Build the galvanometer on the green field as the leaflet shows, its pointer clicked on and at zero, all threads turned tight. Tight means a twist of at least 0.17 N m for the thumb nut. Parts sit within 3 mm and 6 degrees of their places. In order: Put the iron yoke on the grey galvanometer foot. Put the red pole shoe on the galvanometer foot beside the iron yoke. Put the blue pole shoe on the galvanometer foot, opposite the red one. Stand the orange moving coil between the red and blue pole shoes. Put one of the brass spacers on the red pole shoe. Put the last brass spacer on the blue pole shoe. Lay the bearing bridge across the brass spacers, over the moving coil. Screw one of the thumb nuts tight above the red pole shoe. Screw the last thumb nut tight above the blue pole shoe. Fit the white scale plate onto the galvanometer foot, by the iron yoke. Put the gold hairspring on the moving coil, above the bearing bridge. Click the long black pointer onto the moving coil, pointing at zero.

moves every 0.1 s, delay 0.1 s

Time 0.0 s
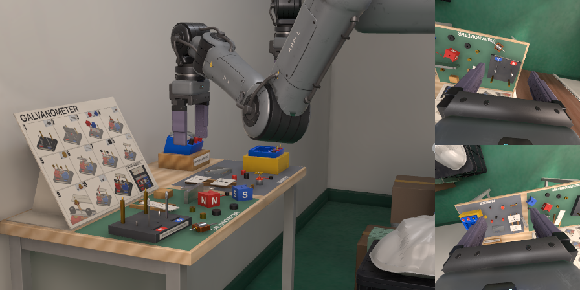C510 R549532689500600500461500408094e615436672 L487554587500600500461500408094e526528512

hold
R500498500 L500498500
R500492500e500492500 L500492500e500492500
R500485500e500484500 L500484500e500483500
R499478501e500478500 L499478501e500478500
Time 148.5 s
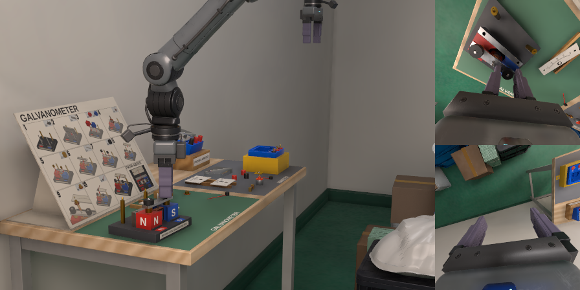C510 R591505852500600500450500413094e655408828 L472589603500600500487500599030e519465585

L500500500500443500500
L500499500500444500500
L500500500500444500500
L500501500500444500500
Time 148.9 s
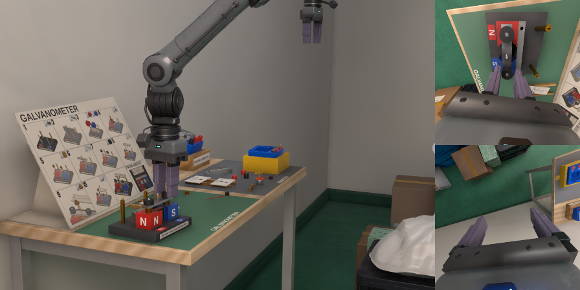C510 R591505852500600500450500413094e655408828 L472589603500600500417500555030e522468584

L500500500500444500500
L500500500500444500500
L500500500500444500500e505506500
L500500500500444500500
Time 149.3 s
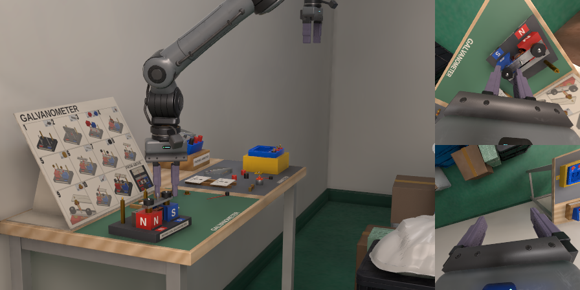C510 R591505852500600500450500413094e655408828 L472589603500600500404500473030e525471584

L500500501500444500500
L501500500500444500500
L500500500500444500500
L500500500500444500500
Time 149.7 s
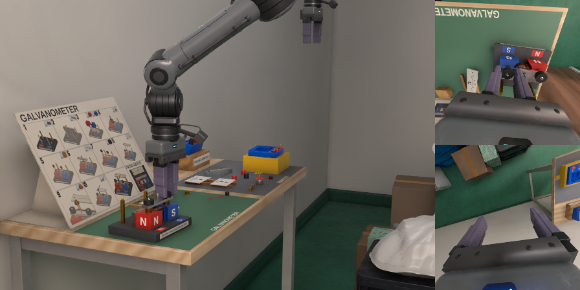C510 R591505852500600500450500413094e655409828 L472589603500600500457500410030e528475585

L500500500500448500470
L500501500500467500500
L500501500
hold
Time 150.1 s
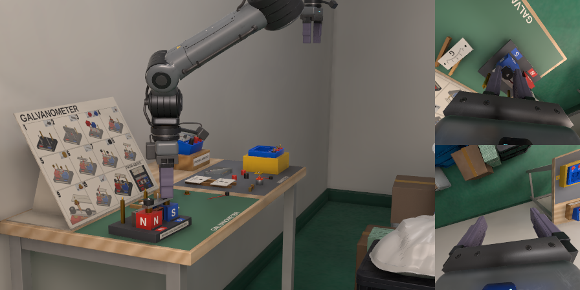C510 R591505852500600500450500413094e655409828 L472589603500600500517500401024e532479586

hold
L500499500500500500500
L500499500500504500500
L499499500500524500500
L499499500500546500500
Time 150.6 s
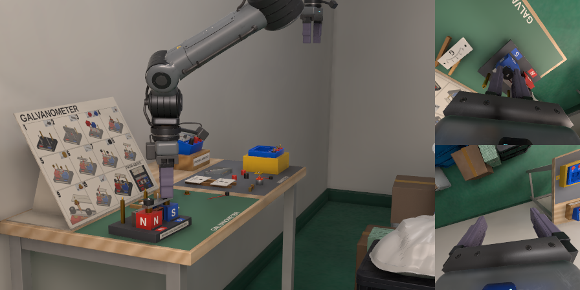C510 R591505852500600500450500413094e655409828 L472589603500600500515500401023e531479586

L499499500500556500500
L499499500500557500500
L499499500500558500500
L499499500500558500500
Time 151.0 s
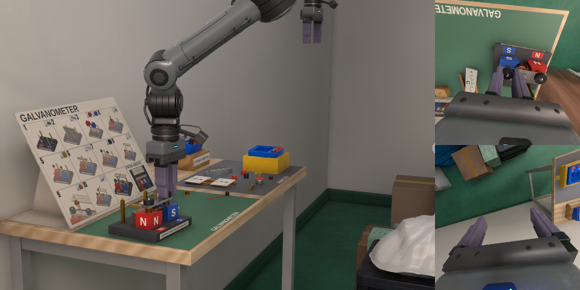C510 R591505852500600500450500413094e655409828 L472589603500600500442500419023e528475585

L499499500500557500500
L500499500500557500500
L500499500500558500500
L499499500500558500500
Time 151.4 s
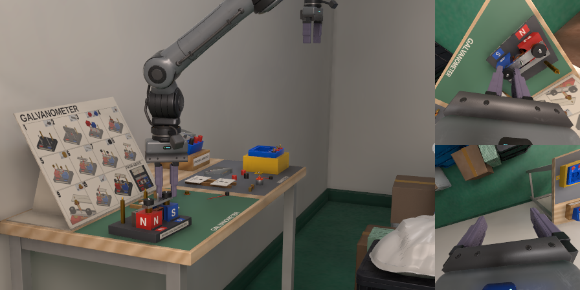C510 R591505852500600500450500413094e655409828 L472589603500600500400500493023e524470584

L499499500500557500500
L499499500500557500500
L500499500500558500500
L500499500500558500500
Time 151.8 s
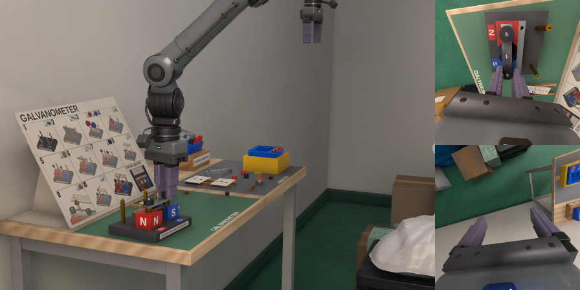C510 R591505852500600500450500413094e655409828 L472589603500600500431500572023e521467584

L500499500500558500500
L500499500500557500500
L500499500499557500500
L500499500499556500500
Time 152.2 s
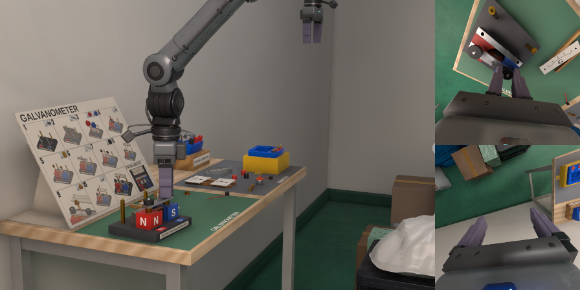C510 R591505852500600500450500413094e655409828 L472589603500600500511500599023e519464585

L500499500500545500500
L500499500500531500500
L500499500500517500500
hold
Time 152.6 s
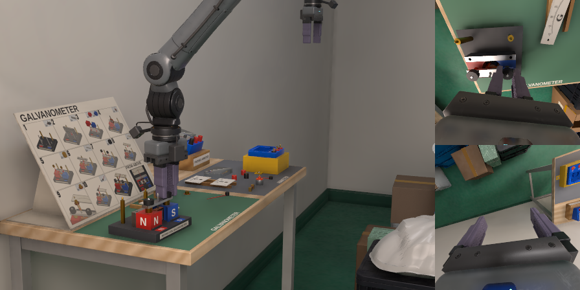C510 R591505852500600500450500413094e655409828 L472589603500600500570500571023e517463586

hold
hold
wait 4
L499498500500512500500
L499498500500525500500
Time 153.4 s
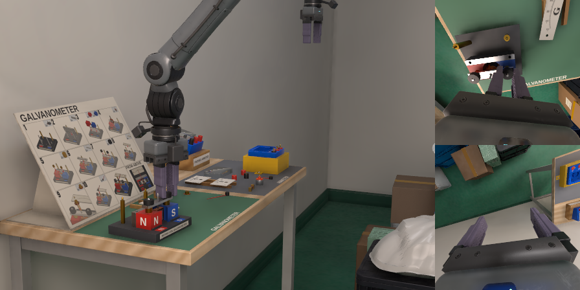C510 R591505852500600500450500413094e655409828 L472589603500600500574500567022e517463586

L499499500500530500500
L500499500500528500500
L500499500500518500500
hold
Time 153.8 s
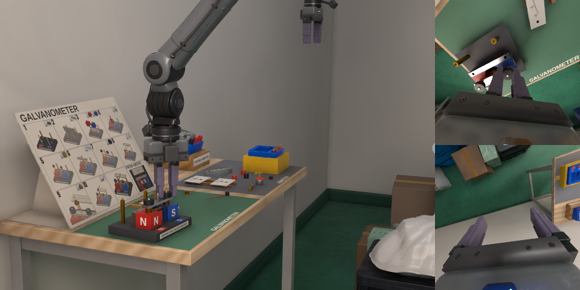C510 R591505852500600500450500413094e655409828 L472589604500600500594500534022e516462586

hold
L499499500500501500510
L499499500500501500509
hold
hold
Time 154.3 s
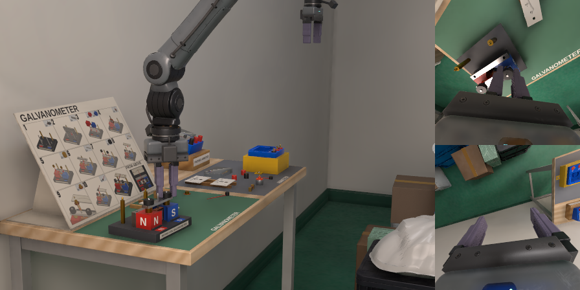C510 R591505852500600500450500413094e655409828 L472589604500600500596500529022e516462586

hold
hold
L501499500
L501492500
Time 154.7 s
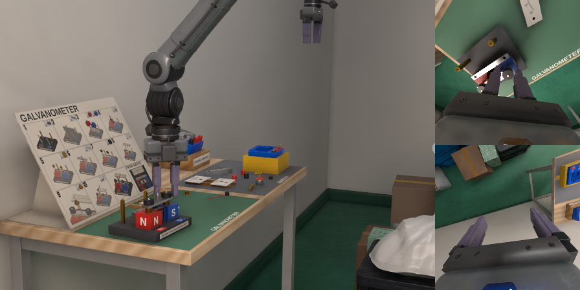C510 R591505852500600500450500413094e655409828 L472589604500600500596500529031e516462586

L501486503500498500524
L500488515500492500500
L501495529500485500500
L503504540500479500500
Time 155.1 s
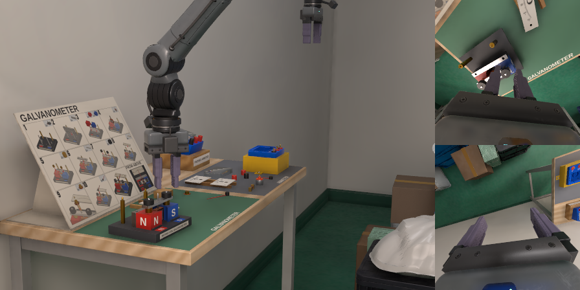C510 R591505852500600500450500413094e655409828 L472585608500600500593500537031e516459584

L503511543500475500500
L503517542500474500500
L502520537500476500500
L502522526500481500500
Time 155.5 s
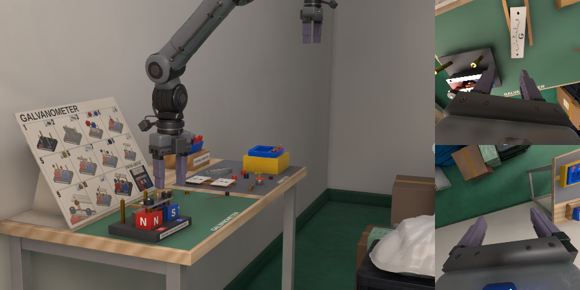C510 R591505852500600500450500413094e655409828 L473590626500600500573500568054e514466591

L501521516500487500500
L500517507500492500500
L500513502500496500500
L500507500
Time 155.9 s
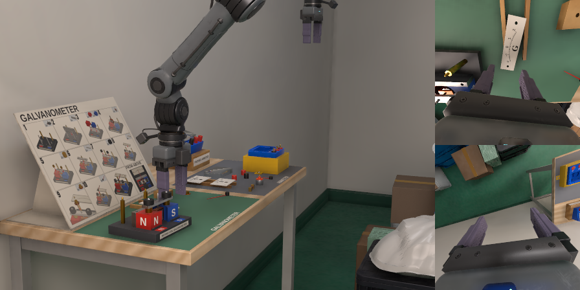C510 R591505852500600500450500413094e655409828 L473598632500600500560500580055e514475599

hold
hold
L500507500
L500514501
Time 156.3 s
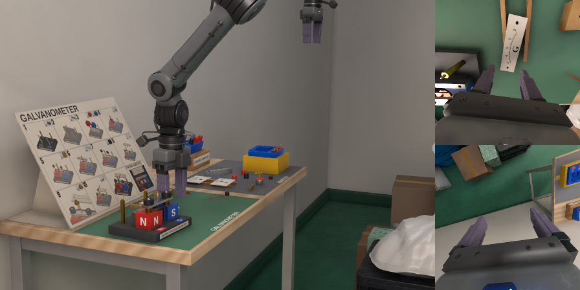C510 R591505852500600500450500413094e655409828 L473600632500600500559500580055e514476601

L501516502
L500514501500500500460
L499509499500500500460
L500503499500500501460
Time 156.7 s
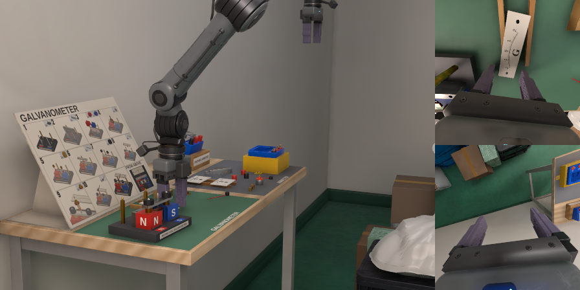C510 R591505852500600500450500413094e655409828 L473606633500600500560500580055e514480605

L500500500500500501460
L500500500500500500464
hold
L500499500
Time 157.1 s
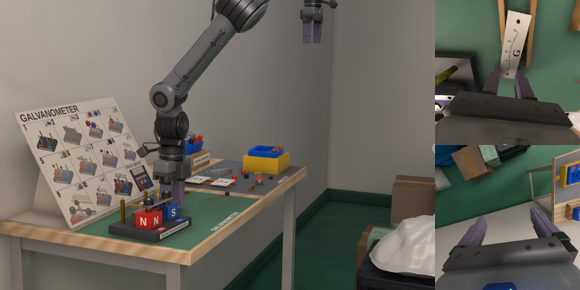C510 R591505852500600500450500413094e655409828 L473607633500600500560500580034e514481606

L500492500
L500484500
L499476499
L500472499500496500500
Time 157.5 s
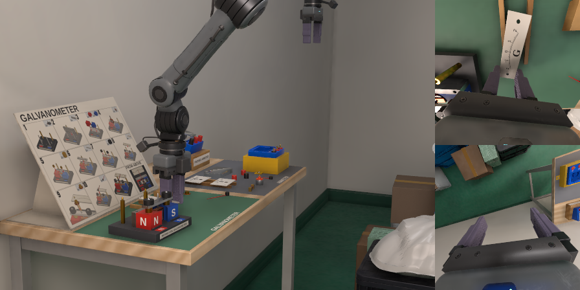C510 R591505852500600500450500413094e655409828 L473602633500600500560500580034e514478603

L499473498500481500500
L497477495500467499500
L495482492500460499500
L493485490500458500500
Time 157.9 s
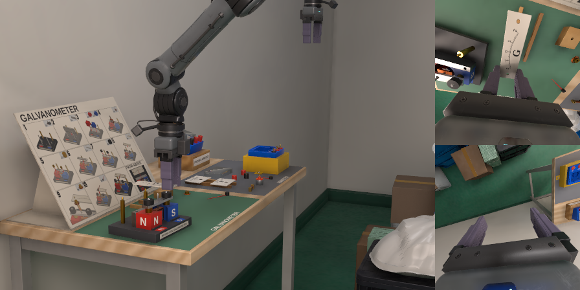C510 R591505852500600500450500413094e655409828 L472591631500600500529500596034e515472595

L493489489500458500500
L492491488500459500500
L492493488500459500500
L492494487500459500500
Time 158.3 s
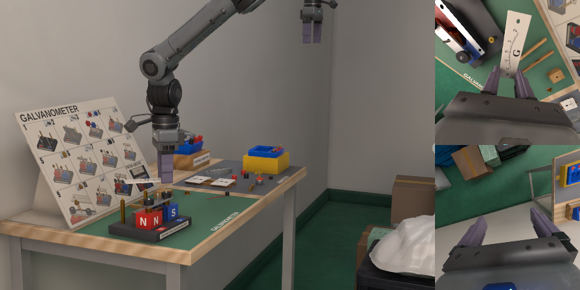C510 R591505852500600500450500413094e655409828 L469586626500600500466500594034e516471592

L492495487500459500500
L491495488500458500500
L492496488500458500500
L492497488500459500500
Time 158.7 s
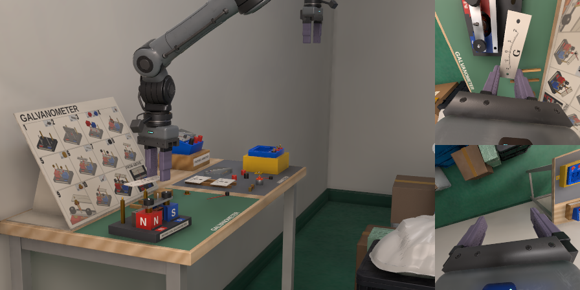C510 R591505852500600500450500413094e655409828 L466584621500600500422500562034e518471591

L492498488500459500500
L492498489500459500500
L492498488500459500500
L492498487499459500500
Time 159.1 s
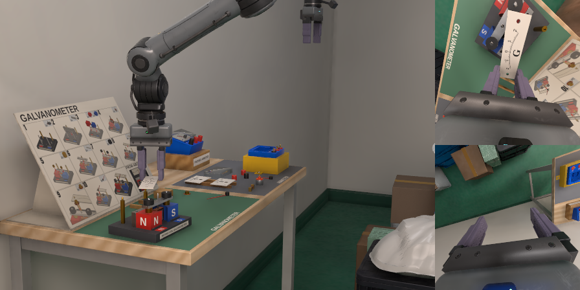C510 R591505852500600500450500413094e655409828 L462583615500600500400500496034e519473591

L492498488499458500500
L492499489500458500500
L492499488500459500500
L492498488500459501500
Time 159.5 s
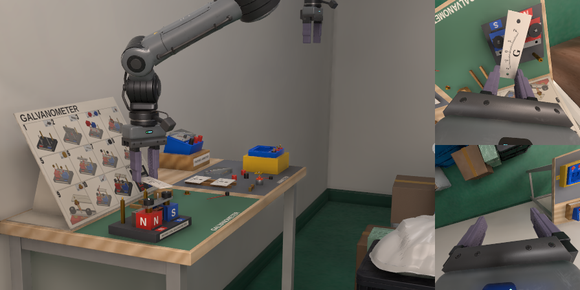C510 R591505852500600500450500413094e655409828 L458582610500600500422500437034e520475593

L492498487500459501500
L492499487500459500500
L491499488500459500500
L491498488500459500500
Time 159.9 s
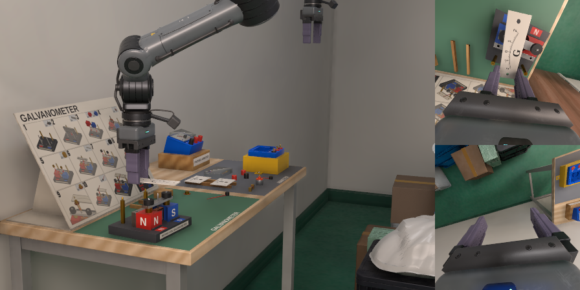C510 R591505852500600500450500413094e655409828 L455581605500600500467500406034e520477595

L491499486500459500500
L490499486500458500500
L490499485500458500500
L490501485500459500500
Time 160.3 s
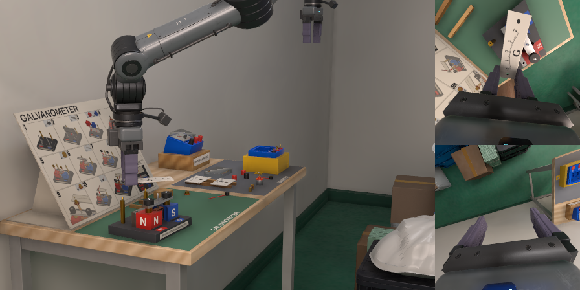C510 R591505852500600500450500413094e655409828 L451581598500600500537500407034e517479599

L492507488499459501500
L494512493499462501500
L497515496500472500500
L498513498500484500500e486495518
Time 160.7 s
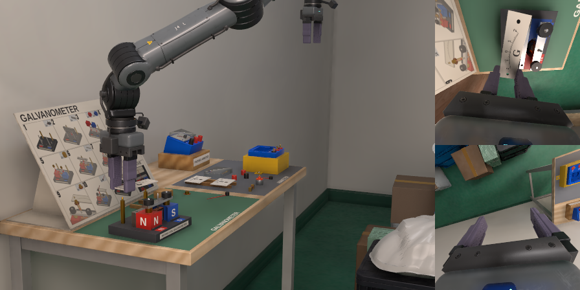C510 R591505852500600500450500413094e655409828 L448584593500600500583500444034e513479604

L500507499500493500500e492496510
L500503500
hold
hold
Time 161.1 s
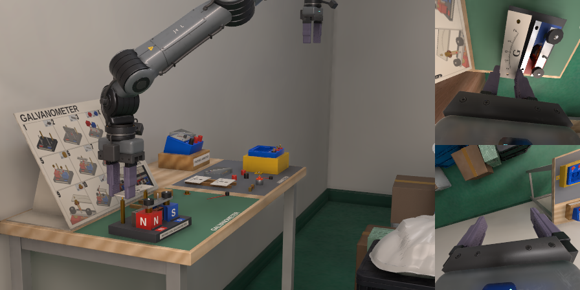C510 R591505852500600500450500413094e655408828 L448587593500600500588500452033e509477610

L500501500
L501503500500501500500
L500504501e501503501
L499505501
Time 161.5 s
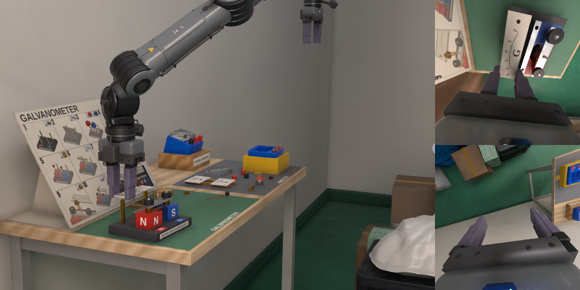C510 R591505852500600500450500413094e655408828 L448588593500600500588500452033e509477610

L500505500
L499505500
Le502502500
L500501500
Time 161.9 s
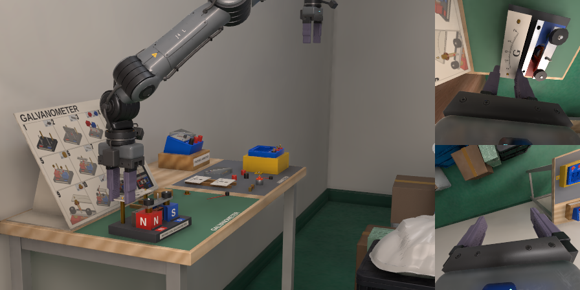C510 R591505852500600500450500413094e655409828 L447590593500600500588500452034e508477612

hold
hold
L500501500500500500510
L500501500500500500507
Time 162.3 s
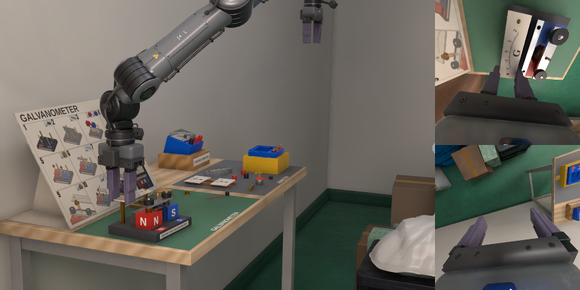C510 R591505852500600500450500413094e655409828 L447590593500600500587500451033e508478612

hold
hold
hold
hold
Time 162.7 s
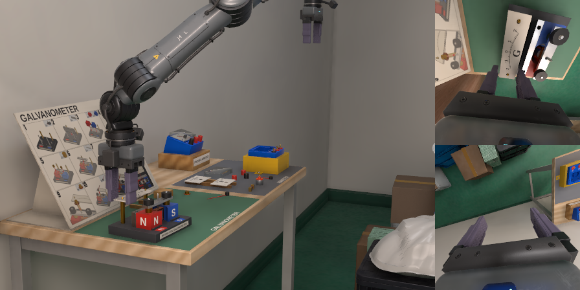C510 R591505852500600500450500413094e655409828 L447590593500600500587500452040e508477612

L500495500
L500486500e512506484
L501480505500505501500e521510475
L507479516500514500500
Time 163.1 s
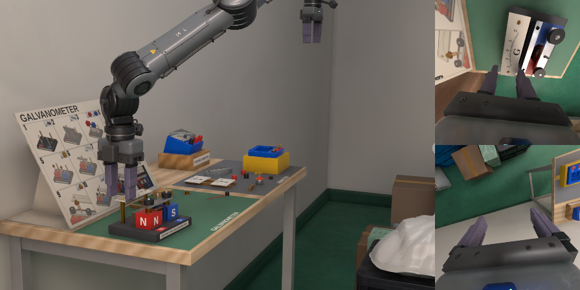C510 R591505852500600500450500413094e655409828 L447586594500600500587500451040e511479609

L513485530500524499492
L516494540500533500500
L517501543500538500500
L517504543501539499500
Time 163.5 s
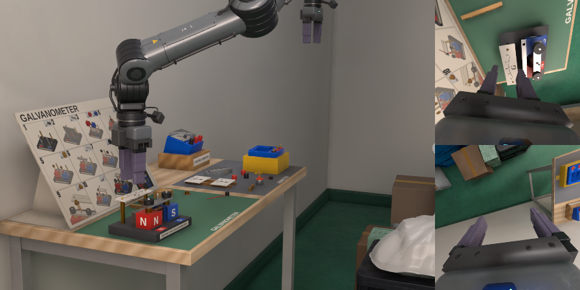C510 R591505852500600500450500413094e655409828 L453581607499600499560500420040e521483600

L515505541501539499500
L514505538500539500500
L514505536500539500500
L513505535500538500500
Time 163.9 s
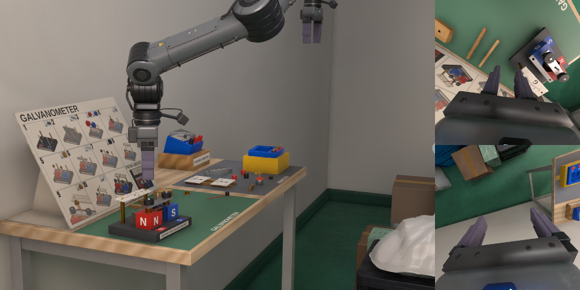C510 R591505852500600500450500413094e655409828 L460584625500600500504500400032e524486600

L512505535500538500500
L513505535500539500500
L513505535500539500500
L514506534500538499500
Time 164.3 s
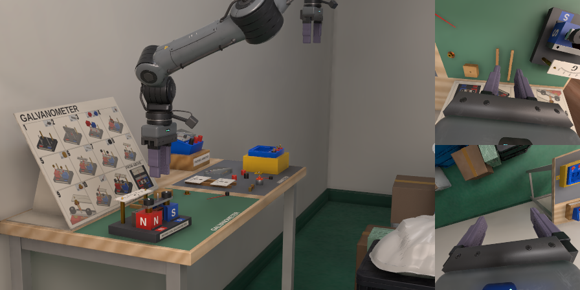C510 R591505852500600500450500413094e655409828 L465586641499600499447499415032e523487603

L513505535500538499500
L513505536500539500500
L514506537501539500500
L516507538500539500500
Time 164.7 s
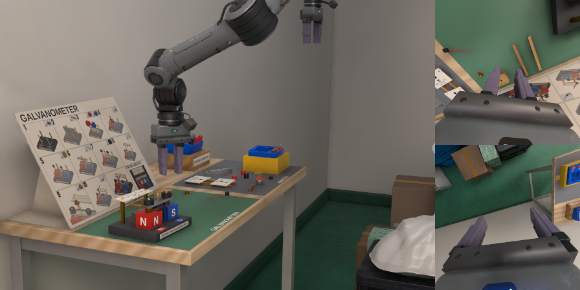C510 R591505852500600500450500413094e655409828 L471588657500600500409499459032e520488608

L515508539500538500500
L515511541500537500500
L514515535500533500500
L511518526500526500500
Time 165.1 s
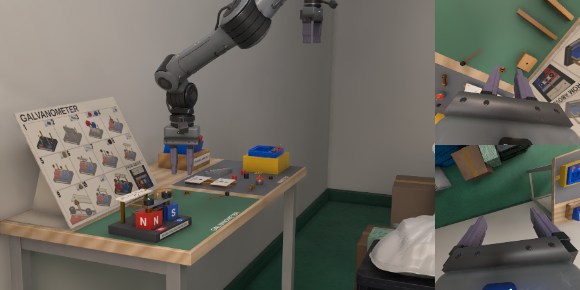C510 R591505852500600500450500413094e655409828 L478593674499600500401500515032e517490618

L506518515500518500500
L502516506500510500500
L500510501500505500500
L500504499
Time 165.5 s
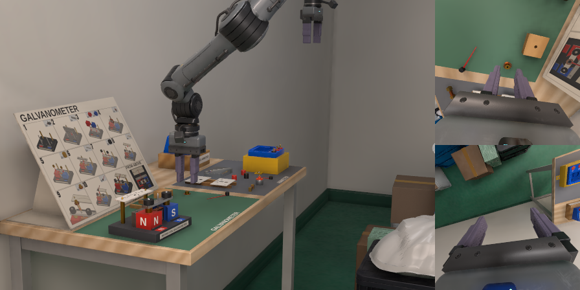C510 R591505852500600500450500413094e655409828 L480600680500600500408500538032e516492626

hold
hold
L500500500
hold
L500501500
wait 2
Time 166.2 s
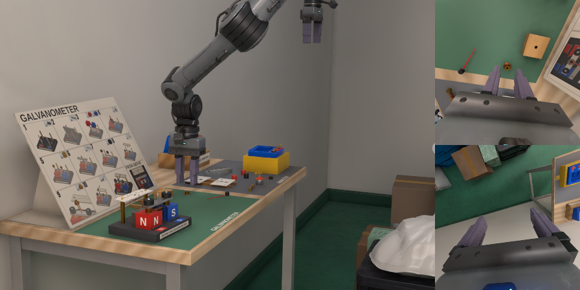C510 R591505852500600500450500413094e655409828 L480601679500600500408500539032e517492626

hold
L500507499
L500514499
L500516500
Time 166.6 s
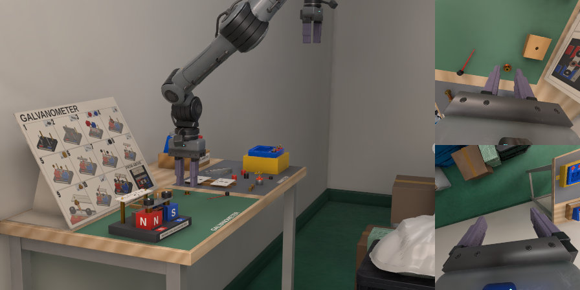C510 R591505852500600500450500413094e655409828 L480603679500600500408500539032e517492627

L499514500
L500508500
hold
L500500500
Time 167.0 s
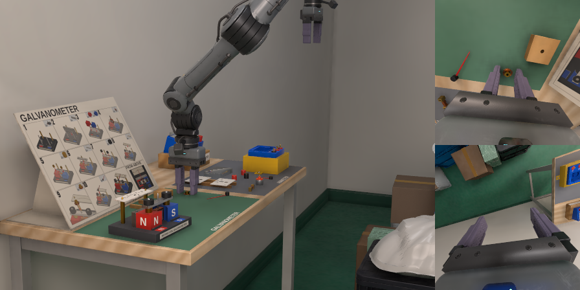C510 R591505852500600500450500413094e655409828 L480608679500600500408500539032e517494631

L499500500500500500468
L500500500
hold
hold
hold
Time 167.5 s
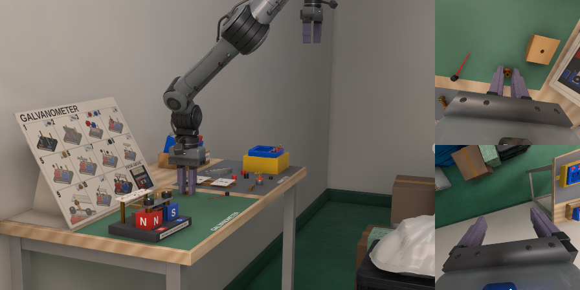C510 R591505852500600500450500413094e655409828 L480608679500600500408500539013e518494631

hold
L500499500
L500494499
L499488497
L498484489500501500500
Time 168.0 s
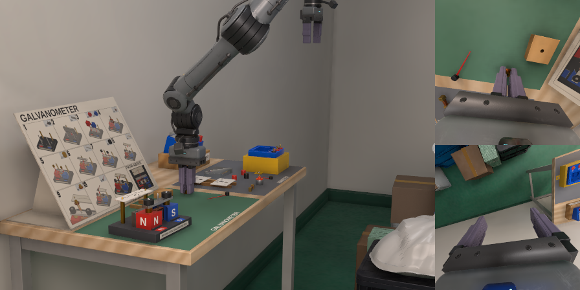C510 R591505852500600500450500413094e655409828 L480607679500600500408500539011e517493630

L497483480
L495483469
L493482461500501499500
L493483455500502499500
